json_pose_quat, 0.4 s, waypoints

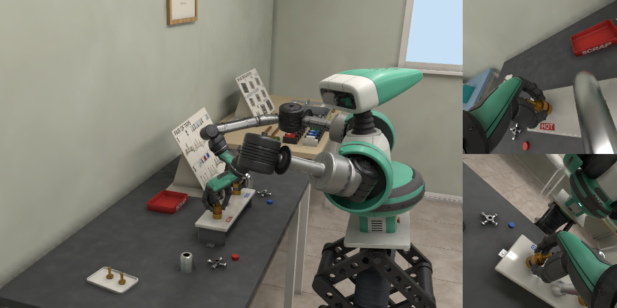R 489 -103 109, 0 1 -100, -100 -8 0, 21, tips 16 28 124, 23 65 125, 5 65 124, -10 43 56, -22 42 51. L 490 102 110, 0 -1 -100, -91 -41 0, 20, tips 14 -30 124, 23 -63 124, 7 -67 125, -10 -43 56, -22 -42 51. Base. Camera -2 1510 812, 29 -90 -33, -95 -31 2
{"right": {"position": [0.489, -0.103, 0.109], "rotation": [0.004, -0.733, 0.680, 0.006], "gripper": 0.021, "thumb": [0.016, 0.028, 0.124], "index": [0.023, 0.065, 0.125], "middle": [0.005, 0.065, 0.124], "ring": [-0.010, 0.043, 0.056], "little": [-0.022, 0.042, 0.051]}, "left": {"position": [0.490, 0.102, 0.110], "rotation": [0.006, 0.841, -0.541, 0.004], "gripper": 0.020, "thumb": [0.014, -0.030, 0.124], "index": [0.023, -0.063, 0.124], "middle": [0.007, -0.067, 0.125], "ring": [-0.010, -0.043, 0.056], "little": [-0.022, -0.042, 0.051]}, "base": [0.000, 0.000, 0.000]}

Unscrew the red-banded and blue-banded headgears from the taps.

{"right": {"rotation": [0.000, -0.865, 0.502, 0.003], "gripper": 0.006, "thumb": [0.018, 0.056, 0.113], "index": [0.021, 0.051, 0.120], "middle": [0.006, 0.053, 0.120], "little": [-0.021, 0.041, 0.051]}, "left": {"position": [0.492, 0.104, 0.111], "rotation": [-0.001, 0.941, -0.340, 0.001], "gripper": 0.005, "thumb": [0.017, -0.058, 0.113], "index": [0.022, -0.053, 0.121], "middle": [0.006, -0.052, 0.118]}}
